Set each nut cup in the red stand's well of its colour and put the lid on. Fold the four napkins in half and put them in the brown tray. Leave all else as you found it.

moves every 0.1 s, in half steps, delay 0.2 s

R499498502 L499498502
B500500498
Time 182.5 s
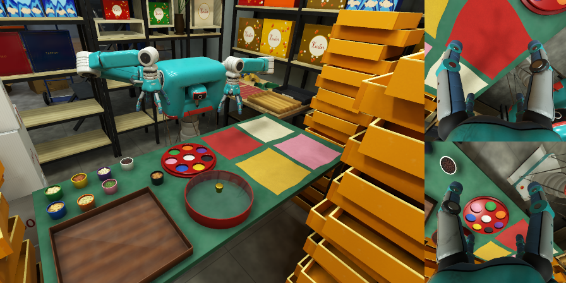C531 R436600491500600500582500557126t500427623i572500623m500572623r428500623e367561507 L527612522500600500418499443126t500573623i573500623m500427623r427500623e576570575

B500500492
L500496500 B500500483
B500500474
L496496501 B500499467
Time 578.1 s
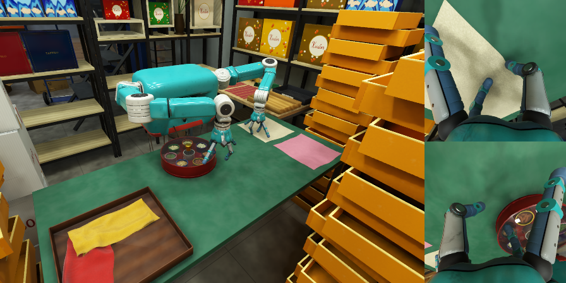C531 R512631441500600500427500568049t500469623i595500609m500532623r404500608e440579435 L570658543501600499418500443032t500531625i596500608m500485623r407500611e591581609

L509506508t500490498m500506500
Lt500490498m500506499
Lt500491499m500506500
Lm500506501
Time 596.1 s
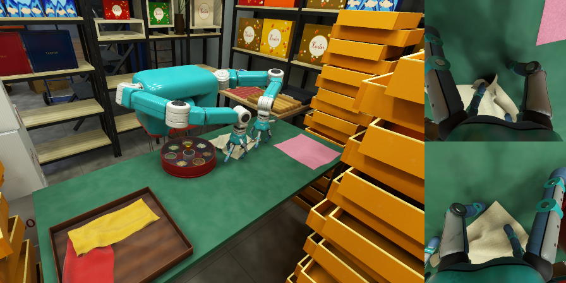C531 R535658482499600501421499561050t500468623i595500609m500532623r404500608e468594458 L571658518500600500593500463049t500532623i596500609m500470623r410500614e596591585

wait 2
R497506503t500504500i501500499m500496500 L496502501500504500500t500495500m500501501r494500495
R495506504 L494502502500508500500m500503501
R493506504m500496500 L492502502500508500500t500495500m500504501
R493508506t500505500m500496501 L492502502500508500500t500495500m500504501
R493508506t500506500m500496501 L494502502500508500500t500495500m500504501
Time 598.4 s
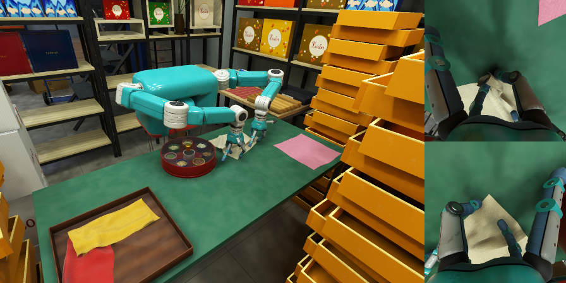C531 R532658484500600500421500561033t500464623i595500610m500510620r404500609e467594456 L567658519500600500584500446008t500506623i596500609m500485623r405500610e596591585

Rt500512495i494500504m500489494r505500504 Lt500495497m500507497r499500499
Rt500513494i495500503m500488493r505500504 Lt500485489i497500503m500523487r501500501
Rt500517492i494500504m500485491r506500504 Lt500478481i495500504m500534475r504500503
Rt500519491i494500503m500484490r506500504 Lt500477480i495500504m500535472r506500505
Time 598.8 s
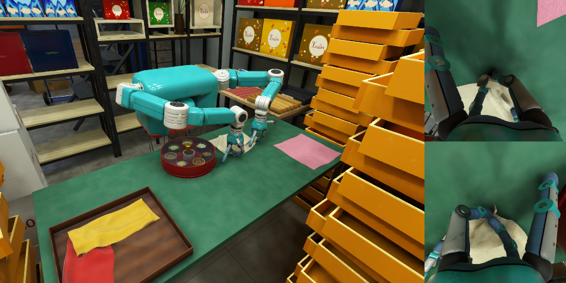C531 R532659484499600501421499561000t500482618i587500616m500492610r410500614e467594456 L567658519500600500584500446003t500501623i596500609m500484623r405500610e596591585

Rt500519490i494500503m500484489r505500503 Li495500504r506500504
Rt500520488m500484486r505500503 Li495500504r505500504
Ri496500502 Li494500504r506500504
Ri496500502 Li494500504r506500504
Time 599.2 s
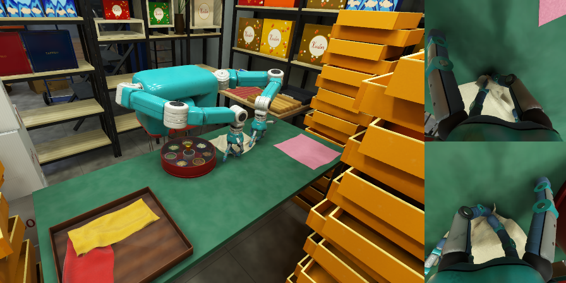C531 R532659484499600500421499561000t500481621i580500620m500490612r416500618e467594456 L567658519500600500584500446000t500499622i591500613m500487622r410500614e596591585

Rt500522486m500483485r502500501 Li494500504r504500502
Rt500525485m500476485 Li494500503r503500502
Lr503500502
Rt500527483m500475482r502500501 Li497500502r504500502
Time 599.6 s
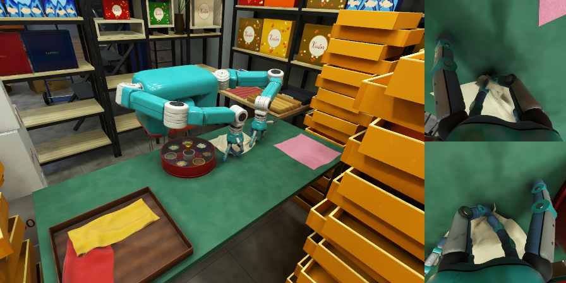C531 R532658485499600500421499561000t500481622i576500622m500491613r420500620e467594456 L567658519500600500584500446000t500499622i584500618m500487622r417500618e596591585

Rt500530481m500476478 Li496500502r501500501
Rm500476476 Lr501500500
Li499500500
Rm500477475 L502500499i499500500r499500499
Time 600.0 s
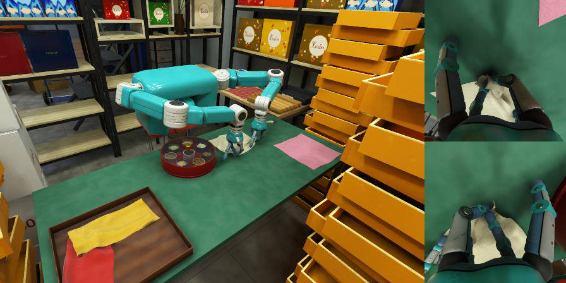C531 R532658485500600500421499561000t500478625i576500622m500485617r421500621e467594456 L567658519500600500584500446000t500500622i579500621m500487622r420500620e596591585

Rt500532479m500477474 Li499500500r501500501
Lr503500501
Lr502500501
R501508496
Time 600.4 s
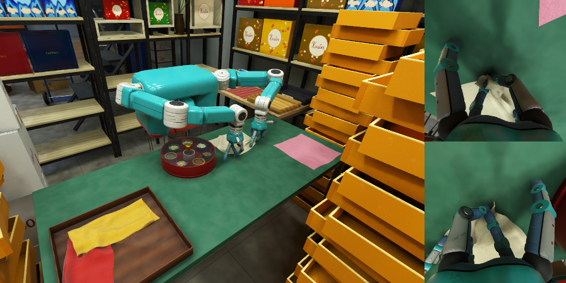C531 R532658485500600500421500561000t500477625i576500622m500484616r422500621e467594456 L567658519500600500584500446000t500499622i576500622m500487622r420500620e596591585

L502498499r501500500
R501506496
R501504496 L502496499
Lr502500501
R501502498 L500494500
R499500498
